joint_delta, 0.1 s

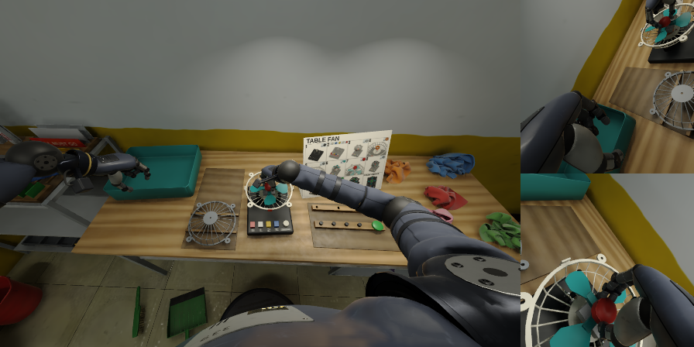R joints 38 38 -60 103 26 -66 46, 540 -139 145, -1 -1 -100, 98 21 -1, 29, tips 7 25 123, 25 66 125, 7 71 125, -10 41 57, -22 42 52. L joints 70 71 -74 106 88 -52 -17, 531 300 304, 6 6 -100, -68 74 0, 26, tips 15 -19 124, 15 -76 125, 6 -44 74, -10 -40 66, -21 -39 60. Torso joints 845. Camera 125 -14 752, 62 -13 -77, -21 -98 0

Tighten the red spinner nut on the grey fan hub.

R487473515503438423593485t515529491i497489497m499485495r500502499l500500499 L501499500501498499502501t500500500i500500500m500500500r500500500l500500500
